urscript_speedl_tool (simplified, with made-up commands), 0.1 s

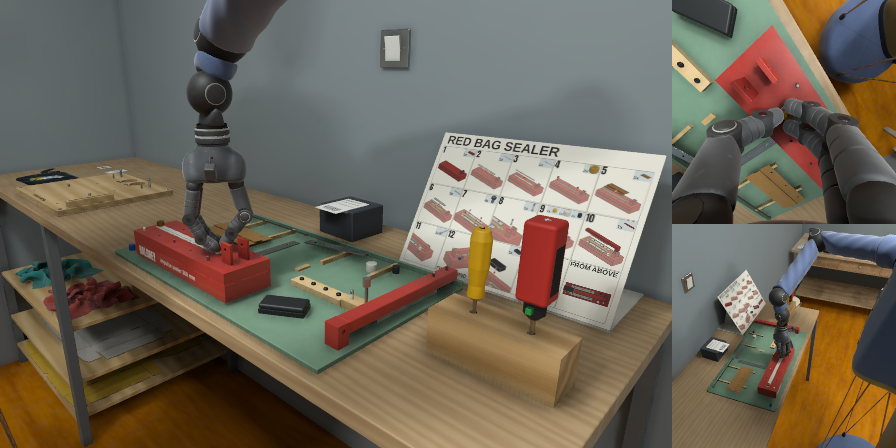R -218 310 886, -1 100 -1, -100 -1 -8, 0, tips 0 -12 176, 15 9 177, -15 10 177. Camera 406, 0 30 95, 100 0 0

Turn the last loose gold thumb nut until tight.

speedl(in_tool([0.006, 0.004, -0.003, -0.02, -0.02, 1.79]), a=5)
rq_move(255)
set_thumb([0.000, 0.000, 0.000])
set_index([0.000, 0.000, 0.000])
set_middle([0.000, 0.000, 0.000])
